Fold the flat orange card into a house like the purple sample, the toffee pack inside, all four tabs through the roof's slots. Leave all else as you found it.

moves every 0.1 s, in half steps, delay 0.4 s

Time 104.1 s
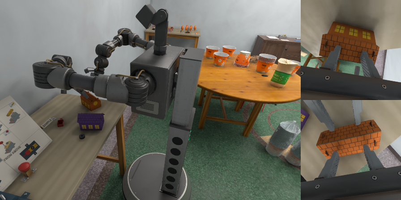C532 R408655512472591470426500567059e457576583 L397656499528591530426500567046e395581419

R532448536512500487500 L467448465488500511500e524428506
R518472521 L481472482492500507500e515458502
Le507482502
R501498502
hold
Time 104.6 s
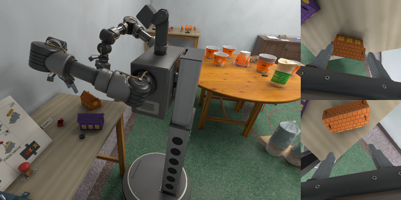C532 R420636525483597482426500567077e465557586 L385636486516597518426500567077e399561417

R500500500
hold
hold
hold
hold
hold
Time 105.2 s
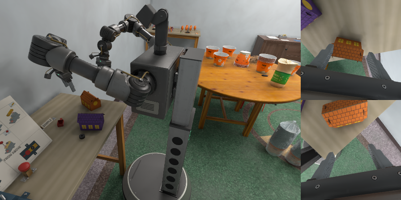C532 R422634527486598484426500567077e467553586 L383634484514598515426500567077e401555418

hold
hold
hold
hold
hold
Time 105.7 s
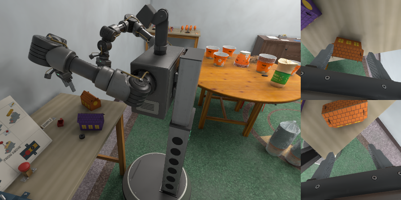C532 R422634527486598484426500567077e467553586 L383634484514598515426500567077e401555418

hold
hold
hold
hold
hold
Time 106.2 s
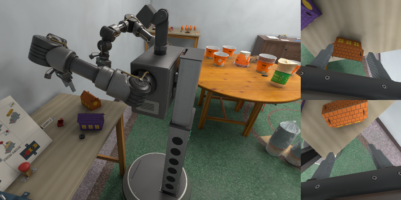C532 R422634527486598484426500567077e467553586 L383634484514598515426500567077e401555418

done
